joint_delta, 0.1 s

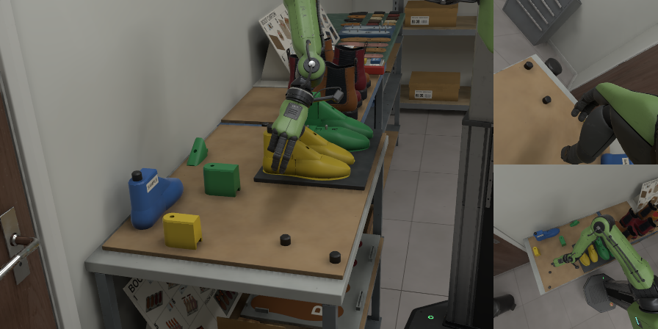R joints -51 114 111 -29 95, 463 -440 159, 9 -29 -95, 98 18 4, 52, tips 15 13 124, 24 80 125, 6 80 125, -10 40 66. Torso joints 824. Base. Camera 1650 138 746, -79 -45 -41, -47 88 -7

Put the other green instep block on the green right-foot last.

R495468443511553501t500499500i500500500m500500500r500500500
